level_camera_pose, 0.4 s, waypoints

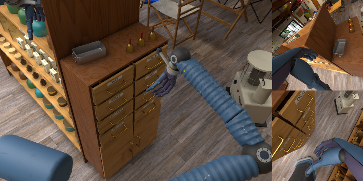R 97 868 818, -70 66 -27, 52 73 44, 54, tips 15 1 143, 23 70 142, 6 70 142, -10 71 137. L -390 556 864, 0 100 0, -3 0 -100, 116, tips 15 27 139, 23 -111 142, 6 -111 142, -10 -112 137. Camera 1402, 1 73 69, 100 -2 0
R524717455430566473552573544054t500500500i500500500m500500500r500500500 L402639466500600500497500400116t500500500i500500500m500500500r500500500

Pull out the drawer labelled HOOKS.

R516736459413544479546588494040t500508501i500495499m500498500r500497500
